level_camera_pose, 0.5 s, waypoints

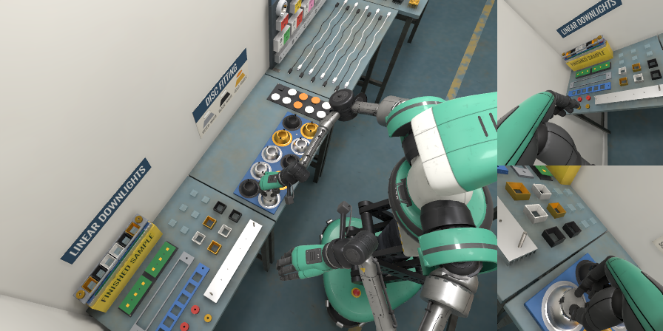R -5 1265 583, -1 100 0, -98 -1 18, 4, tips 14 33 124, 16 60 125, 6 44 74, -10 40 66, -22 39 60. L 83 931 228, 0 100 0, 100 0 -2, 96, tips 15 12 123, 21 -106 124, 4 -106 125, -13 -107 122, -28 -104 102. Base. Camera 1318, -6 87 49, 100 7 0
R499816396499600500402499518004t500500500i500500500m500500500r500500500l500500500 L521733307500600500600500498096t500500500i500500500m500500500r500500500l500500500 B500500500

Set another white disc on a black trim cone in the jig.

R500808405501600501403501526030t501484500i499518500 L520733307500600500600500498096
